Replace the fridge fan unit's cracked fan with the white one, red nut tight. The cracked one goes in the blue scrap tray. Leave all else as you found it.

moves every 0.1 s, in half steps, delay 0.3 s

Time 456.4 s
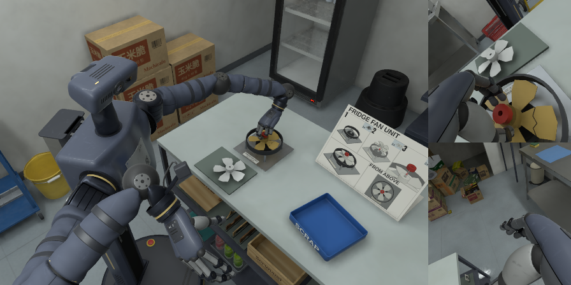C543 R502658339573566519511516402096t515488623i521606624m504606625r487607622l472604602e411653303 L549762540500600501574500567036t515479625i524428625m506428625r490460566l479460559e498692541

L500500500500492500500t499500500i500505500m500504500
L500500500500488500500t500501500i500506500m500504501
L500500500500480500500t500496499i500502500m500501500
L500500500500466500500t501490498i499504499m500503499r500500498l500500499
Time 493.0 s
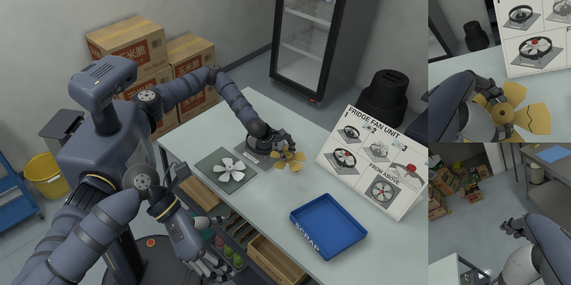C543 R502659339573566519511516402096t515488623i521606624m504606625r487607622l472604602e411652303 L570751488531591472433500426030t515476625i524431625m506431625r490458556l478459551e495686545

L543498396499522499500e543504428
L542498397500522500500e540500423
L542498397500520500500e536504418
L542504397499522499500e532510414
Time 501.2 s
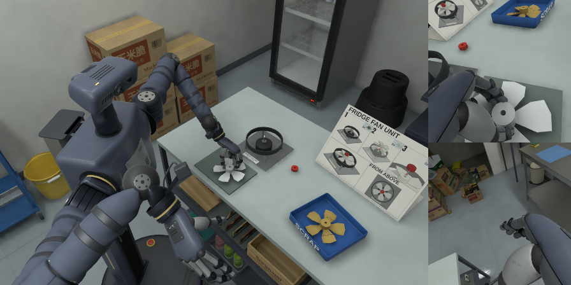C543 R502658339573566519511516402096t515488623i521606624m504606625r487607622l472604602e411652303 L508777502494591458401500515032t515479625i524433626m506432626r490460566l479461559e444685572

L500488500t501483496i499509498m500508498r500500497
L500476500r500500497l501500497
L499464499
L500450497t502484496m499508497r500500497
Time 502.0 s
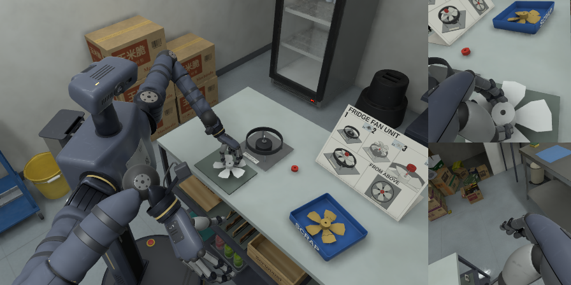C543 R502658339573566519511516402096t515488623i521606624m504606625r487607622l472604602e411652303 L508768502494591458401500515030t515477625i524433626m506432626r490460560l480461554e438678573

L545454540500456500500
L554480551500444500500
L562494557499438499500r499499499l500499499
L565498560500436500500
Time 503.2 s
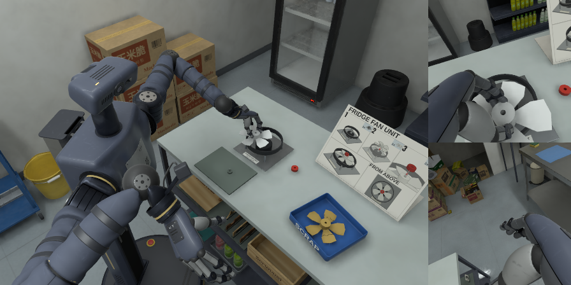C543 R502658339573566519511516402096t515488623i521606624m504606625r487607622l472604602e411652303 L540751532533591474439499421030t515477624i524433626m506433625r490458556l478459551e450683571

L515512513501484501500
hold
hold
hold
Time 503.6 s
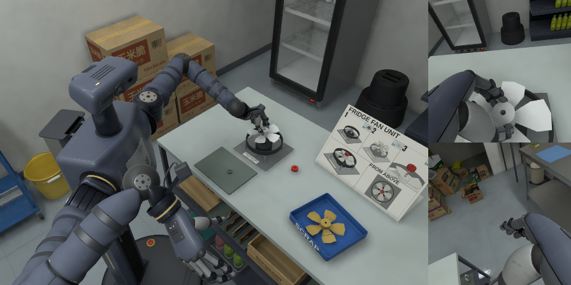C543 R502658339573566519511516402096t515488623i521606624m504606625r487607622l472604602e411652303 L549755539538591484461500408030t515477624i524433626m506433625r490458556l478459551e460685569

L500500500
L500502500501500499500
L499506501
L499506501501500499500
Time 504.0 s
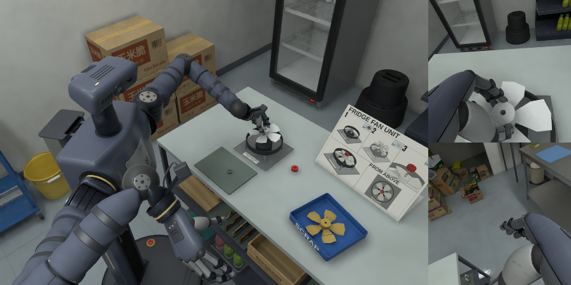C543 R502658339573566519511516402096t515488623i521606624m504606625r487607622l472604602e411652303 L549755540539591484462500407030t515477624i524433626m506433625r490458556l478459551e460685568

L499504501
L500506500
L500508500
L500510500
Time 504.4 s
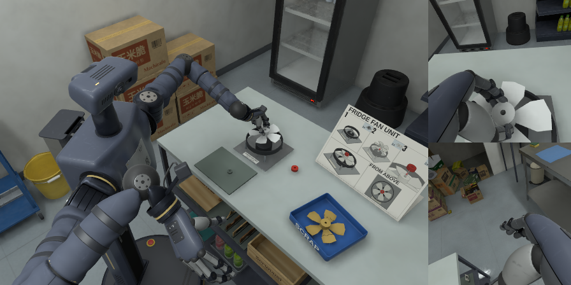C543 R502658339573566519511516402096t515488623i521606624m504606625r487607622l472604602e411652303 L549756540540591485462502407030t515477624i524433626m506433625r490458556l478459551e460685568

L500510500
L500510500
L500510500
L500510500
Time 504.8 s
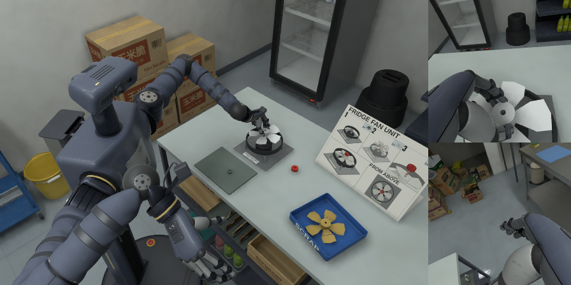C543 R502658339573566519511516402096t515488623i521606624m504606625r487607622l472604602e411652303 L549758540540591485462502407030t515477624i524433626m506433625r490458556l478459551e461685568

L500510500t501484496i499510497r500499499l500499500
L499508501
L499508501
L499510499
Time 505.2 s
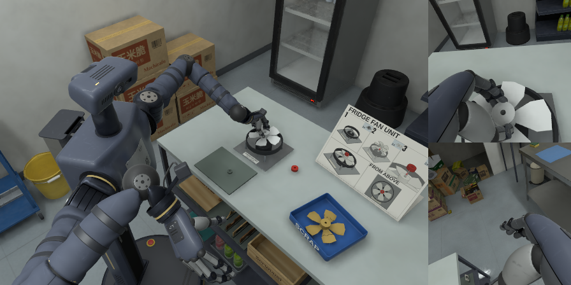C543 R502658339573566519511516402096t515488623i521606624m504606625r487607622l472604602e411652303 L549760540540591485462502407030t515477624i524433626m506433625r490458556l478459551e462686568

L499510499
L500510500
L500510500
L500510500
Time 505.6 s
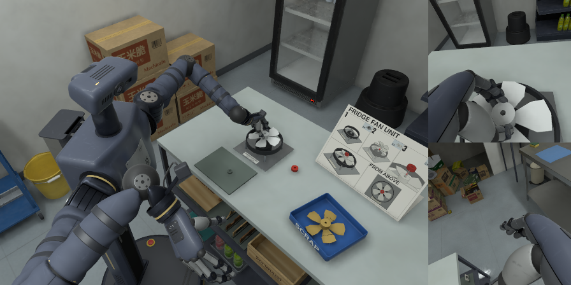C543 R502658339573566519511516402096t515488623i521606624m504606625r487607622l472604602e411652303 L549762540540591485462502407030t515478624i524434626m506433625r490457556l478458551e462686568

L500508500
L500510500
L500510500
L500510500
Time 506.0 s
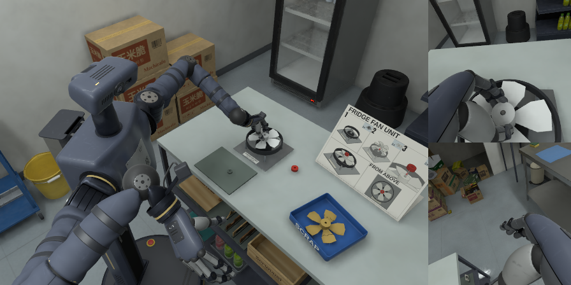C543 R502658339573566519511516402096t515488623i521606624m504606625r487607622l472604602e411652303 L549765540540591485462502407030t515478624i524434626m506433625r490457556l478458551e463687567

L500508500
L499506499
hold
hold
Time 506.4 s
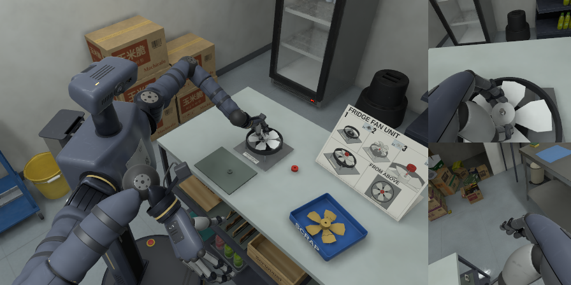C543 R502658339573566519511516402096t515488623i521606624m504606625r487607622l472604602e411652303 L549767540540591485462502407030t515478624i524434626m506433625r490457556l478458551e464687567

L500500500
Lt501488498i498507498m500505499
Lt500496500i499502500m500502500
L500498500t500501500i500499500m500499500
L500496500t500502500i501498500m500498500
L500492500t500503500i501497500m500497500
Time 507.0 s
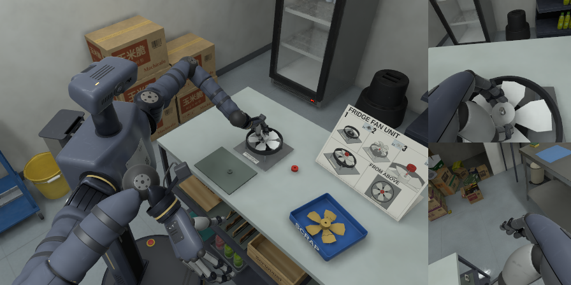C543 R502658339573566519511516402096t515488623i521606624m504606625r487607622l472604602e411652303 L549767540540591485462502407030t515478624i524433626m506433626r490457556l478458551e464687567

L500486500t500504500i500496500m500496500
L500476500t500506500i500490500m500491500r500502504l501502503
L500460500t500504500i499492500r500501503l500501503
L503450497501500501500r500502507l501502505
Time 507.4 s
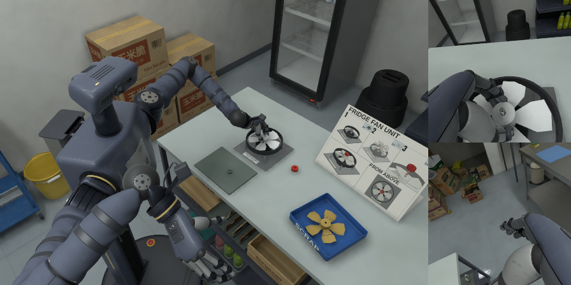C543 R502658339573566519511516402096t515488623i521606624m504606625r487607622l472604602e411652303 L549766540539591485462502407036t515481625i525430626m506430626r490457556l478458551e463687567

L521458478504504507500r500501504l500501503e520492495
L543472455506510513500e558496477
L562490438509516519500r500500502l500500502
L570504428513518523500t500499500r500500502
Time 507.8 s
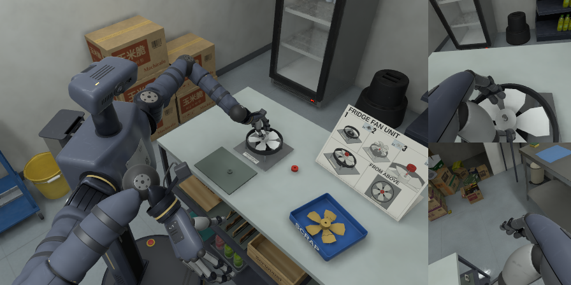C543 R502658339573566519511516402096t515488623i521606624m504606625r487607622l472604602e411652303 L550757539539591486462502408049t515485625i524422626m506422626r490459561l478460555e463685567

L573508426513518523500r500500502
L572510424513516523500r500500502l501500502
L569518427513516523500r500500502e592506417
Re501502499 L564532431513518520500e583508413
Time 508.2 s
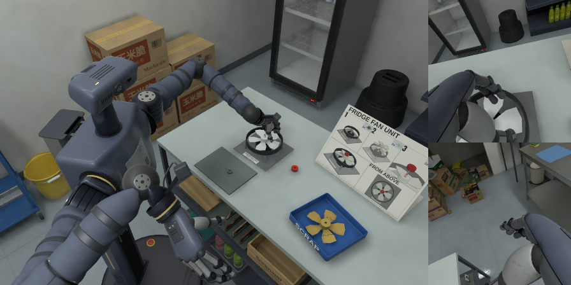C543 R502658339573566519511516402096t515488623i521606624m504606625r487607622l472604602e411652303 L562756526523597489451502413049t515485625i524422626m506421626r490460564l478461558e482686557

L552554444509514516500e565516420
L542568457508510512500e549532429
L530564470504506507500e534532442
L519554480504504504500
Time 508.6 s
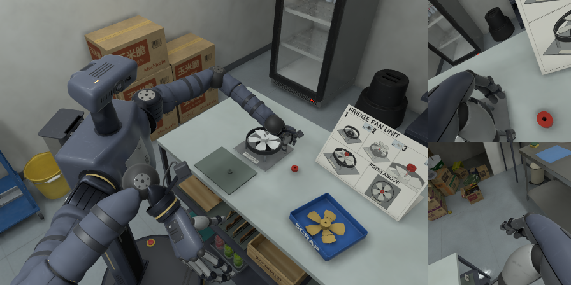C543 R502659339573566519511516402096t515488623i521606624m504606625r487607622l472604602e411652303 L576762511506600497440501420048t515485625i524422626m506421626r490460566l479461559e500688539

L510528491
L502510496500502500500
hold
hold
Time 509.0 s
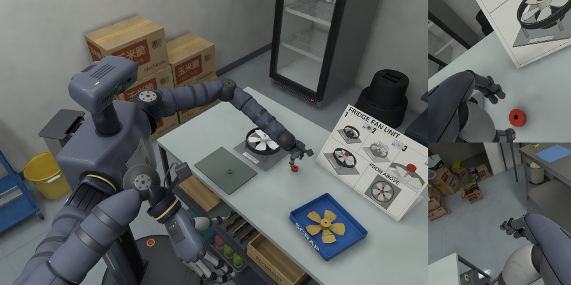C543 R502658339573566519511516402096t515488623i521606624m504606625r487607622l472604602e411652303 L582775505500600500437500423048t515485625i524422626m506421626r490460566l479461559e506694529

hold
hold
L501518501t500496499i500503499m500502499
L500534503501498499500t501491499i500505499m500505499r500500498l500500499
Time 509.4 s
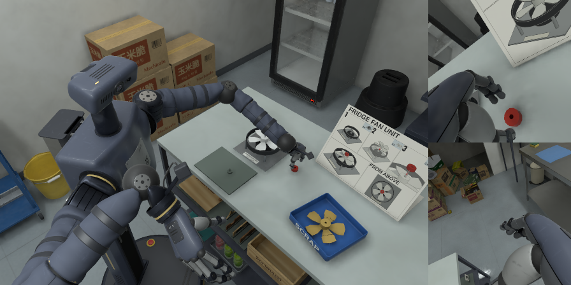C543 R502658339573566519511516402096t515488623i521606624m504606625r487607622l472604602e411652303 L582775505500600500436500423048t515485625i524422626m506421626r490460566l479461559e505694529

L500542503t500497500i500502500m500502500r500500499l500501500
L500538500500500500500t500502500r500500501
L500522500r500500501l500500501
Li500499500
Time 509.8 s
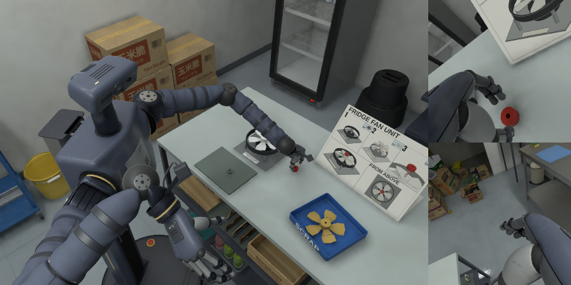C543 R502658339573566519511516402096t515488623i521606624m504606625r487607622l472604602e411652303 L582781505500600500437500422039t515479624i524425625m506425625r490460565l479461559e506697527

hold
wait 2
Lt500496500i500505500m500505500
Lt500495500
L500500500i500505500m500505500
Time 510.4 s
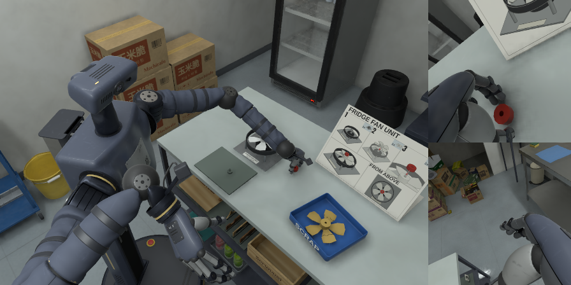C543 R502658339573566519511516402096t515488623i521606624m504606625r487607622l472604602e411652303 L582784505500600500437500422044t515483624i524424626m506424625r490460566l478461560e506699526

Lt500496500i500506500m500505500
Lt500497500i500506500m500505500
Lt500497500i500506500m500505500
Lt500496500i500506500m500505500
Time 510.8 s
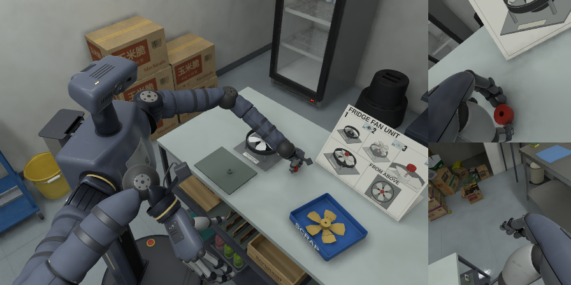C543 R502658339573566519511516402096t515488623i521606624m504606625r487607622l472604602e411652303 L582784505500600500437500422034t515478624i524429626m506429626r490460566l478461560e506699526

Lt500499500i500506500m500506500
Li500502499m500501499
Lt501493498i499503498m500502498r500500499l501500499
Lt501486497i499504498m500504498r500500497l501500497
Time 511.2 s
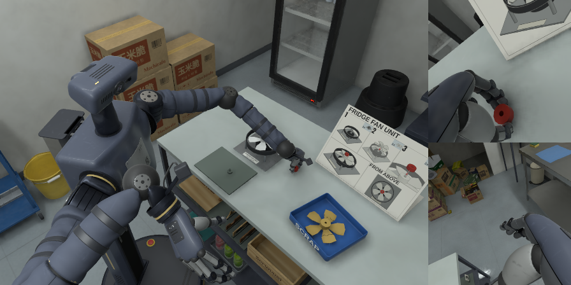C543 R502658339573566519511516402096t515488623i521606624m504606625r487607622l472604602e411652303 L582784505500600500437500422026t515477624i524436626m506435626r490460566l478461560e506699526

Lt502484496i499506498m500506498
L500496500t501486497i499507498r500500497l501500497
L500476500i499508498r500500497l501500497
L500450500
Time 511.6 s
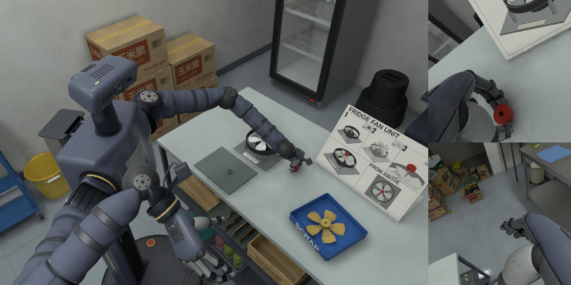C543 R502658339573566519511516402096t515488623i521606624m504606625r487607622l472604602e411652303 L582784505500600500437500422024t515475624i524436625m506435625r490460564l479461557e506699526

L500424500r500500497l500500498e495458524
L498404504t501486497m500507498r500500497l500500498e493448528
L491398511500498500500e487446533
L482404519500490500500r500499498l500499498
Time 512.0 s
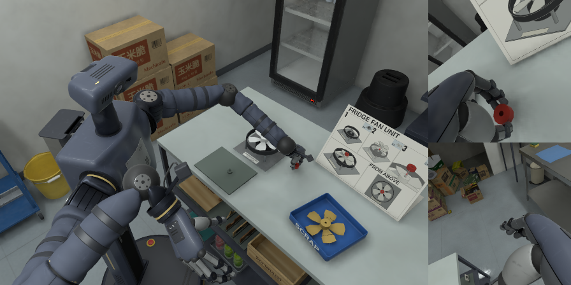C543 R502658339573566519511516402096t515488623i521606624m504606625r487607622l472604602e411652303 L582774505500600500437501422024t515475624i524436625m506436625r490460560l479461555e505694529

L470432533499468501500
L460464542499448501500
L452486552501438501500i499507498r499499499l500499499
L446498557501434501500
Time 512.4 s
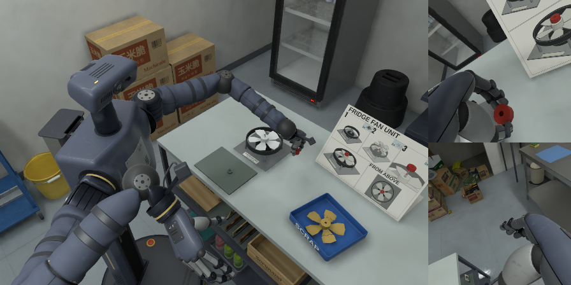C543 R502658339573566519511516402096t515488623i521606624m504606625r487607622l472604602e411652303 L578755509501600500446500416024t515475624i524436625m506436626r490459558l479460552e502685536

L443502560499434501500
L443502562499434501500r500499499l500499499e488500519
L443502562501434501500
L443502560501436501500
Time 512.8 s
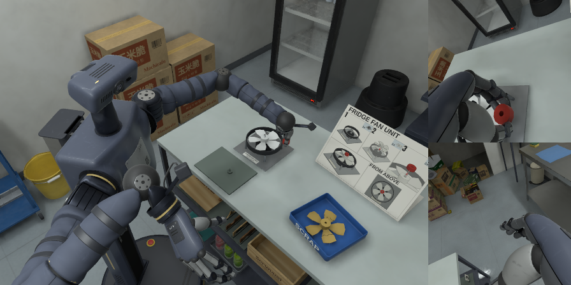C543 R502658339573566519511516402096t515488623i521606624m504606625r487607622l472604602e411652303 L567753521501600500489500401024t515475624i524436625m506436626r490459557l478459551e499686540

L449508554501444501500
L455514549500458503500
L463522539499476501500
L475524529
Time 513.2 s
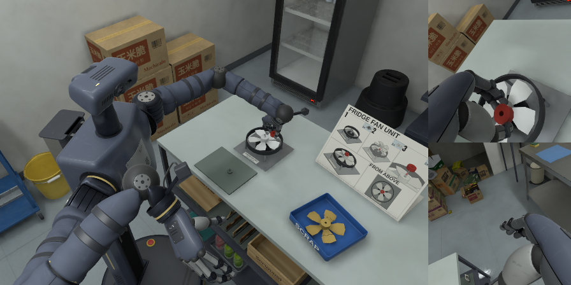C543 R502658339573566519511516402096t515488623i521606624m504606625r487607622l472604602e411653303 L556753533501600500534500406024t515475624i524436625m506436626r490458556l478458551e495686545

L485518513
L496506504501500501500
hold
hold
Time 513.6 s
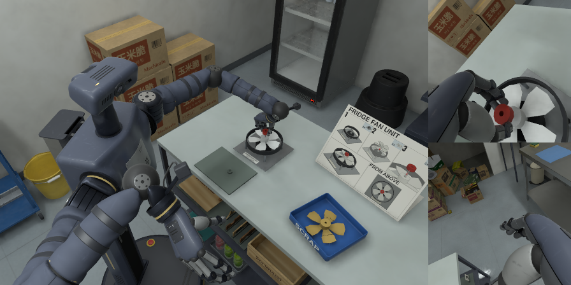C543 R502658339573566519511516402096t515488623i521606624m504606625r487607622l472604602e411653303 L550758540500600500544500410024t515475624i524436625m506436626r490458556l478458551e491688549

hold
L500500500
L500502500
L500504500
L500504500
